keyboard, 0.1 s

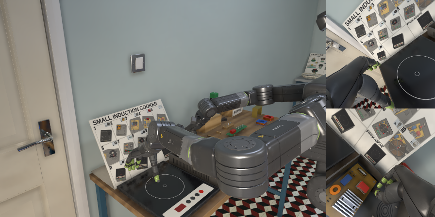R 130 561 1067, 15 99 -9, -79 17 58, 0, tips 15 36 124, 16 58 125, 7 44 74, -10 40 66, -21 39 59. L -71 493 750, 0 100 0, 70 0 -71, 96, tips 15 12 123, 21 -106 124, 4 -106 125, -13 -107 122, -28 -104 102. Base. Camera 627, -1 32 95, 100 2 0

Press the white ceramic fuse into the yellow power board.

R> a1 i1 q4 j1
